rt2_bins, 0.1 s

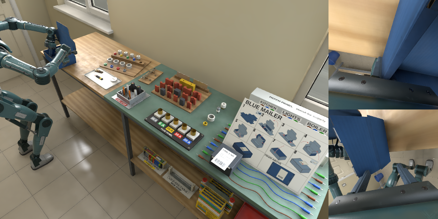R 430 -186 924, 3 72 -69, -4 -69 -72, 75. L 466 106 840, -38 3 -92, -6 -100 -1, 9. Base. Camera -190 -1788 1810, 56 49 -67, 67 -75 1

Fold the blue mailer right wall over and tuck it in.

0 128 128 128 128 128 128 80 128 128 128 128 128 128 255 128 128 128
